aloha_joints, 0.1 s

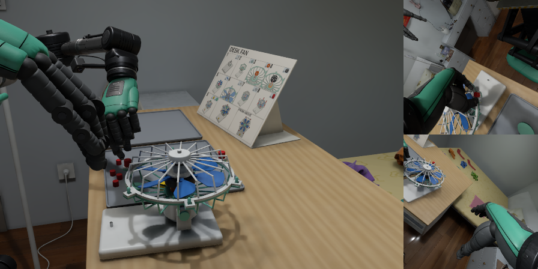R joints 107 79 -51 126 -80 90 -154, 420 -239 322, 0 0 -100, 91 42 0, 96, tips 15 -12 123, 21 106 124, 4 106 125, -13 107 122, -28 104 102. L joints 103 79 -79 128 117 -67 -55, 405 175 160, 20 0 -98, 13 99 3, 11, tips 15 -28 125, 15 -66 126, 6 -44 72, -10 -39 64, -22 -40 58. Torso joints 158. Base. Camera 574 -510 442, -2 94 -34, 100 2 -1
[1.792, 1.387, -1.384, 2.241, 2.034, -1.168, -0.960, 0.12, 0.015, -0.028, 0.125, 0.015, -0.066, 0.126, 0.006, -0.044, 0.072, -0.010, -0.039, 0.064, -0.022, -0.040, 0.058, 1.865, 1.374, -0.893, 2.193, -1.396, 1.565, -2.694, 1.00, 0.015, -0.012, 0.123, 0.021, 0.106, 0.124, 0.004, 0.106, 0.125, -0.013, 0.107, 0.122, -0.028, 0.104, 0.102, 0.158, 0.000, 0.000, 0.000]

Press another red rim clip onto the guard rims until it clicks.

[1.805, 1.520, -1.358, 2.297, 2.020, -1.167, -0.816, 0.11, 0.015, -0.028, 0.125, 0.015, -0.065, 0.126, 0.006, -0.044, 0.074, -0.010, -0.039, 0.066, -0.022, -0.040, 0.058, 1.865, 1.373, -0.892, 2.194, -1.396, 1.565, -2.693, 1.00, 0.015, -0.012, 0.123, 0.021, 0.106, 0.124, 0.004, 0.106, 0.125, -0.013, 0.107, 0.122, -0.028, 0.104, 0.102, 0.158, 0.000, 0.000, 0.000]
